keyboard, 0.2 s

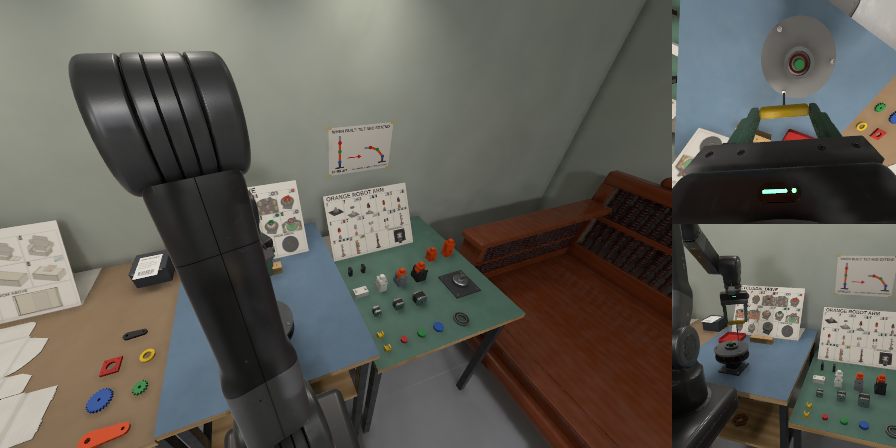R -212 531 482, 0 100 0, -63 0 -78, 71. Base. Camera 740, 0 58 81, 100 0 0

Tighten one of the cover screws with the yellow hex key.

> s1 q24 x10
